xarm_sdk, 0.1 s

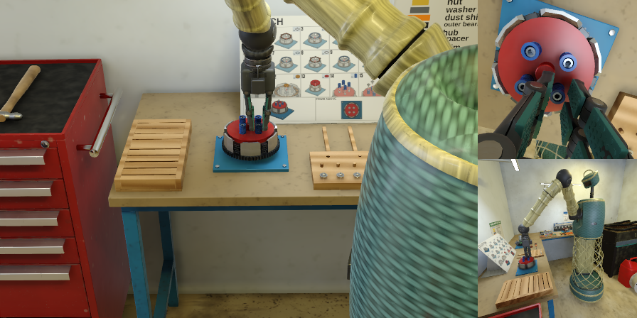R 559 -675 114, 0 1 -100, -95 -31 0, 20. Base. Camera 103 688 895, 30 -80 -53, -94 -34 -3
arm.set_servo_cartesian([558.5, -675.0, 114.1, -179.9, 0.4, -71.7])
arm.set_gripper_position(153)
base.move(0.0, 0.0, 0.0)

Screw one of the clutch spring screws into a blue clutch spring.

arm.set_servo_cartesian([558.2, -674.9, 127.4, -179.9, 0.4, -71.7])
